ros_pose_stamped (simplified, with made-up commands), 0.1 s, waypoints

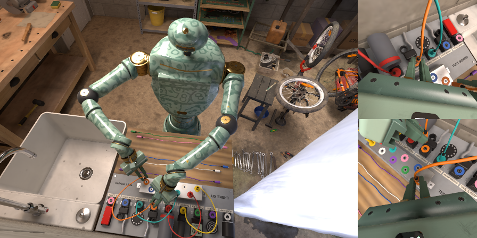R 586 -134 98, 39 47 -79, 77 -64 1, 11. L 690 -61 98, 47 -39 -79, -64 -77 0, 11. Base. Camera 823 40 997, -55 -5 -83, -13 99 3
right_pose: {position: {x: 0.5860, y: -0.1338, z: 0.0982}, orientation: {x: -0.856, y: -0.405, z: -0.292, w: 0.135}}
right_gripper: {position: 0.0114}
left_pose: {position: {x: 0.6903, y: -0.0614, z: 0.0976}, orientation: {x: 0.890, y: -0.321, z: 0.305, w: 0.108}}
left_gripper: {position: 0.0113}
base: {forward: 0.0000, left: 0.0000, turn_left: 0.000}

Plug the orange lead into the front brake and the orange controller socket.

right_pose: {position: {x: 0.5853, y: -0.1344, z: 0.0852}, orientation: {x: -0.857, y: -0.405, z: -0.289, w: 0.132}}
right_gripper: {position: 0.0003}
left_pose: {position: {x: 0.6908, y: -0.0604, z: 0.0826}, orientation: {x: 0.889, y: -0.320, z: 0.308, w: 0.107}}
left_gripper: {position: 0.0004}
base: {forward: -0.0004, left: -0.0001, turn_left: 0.001}
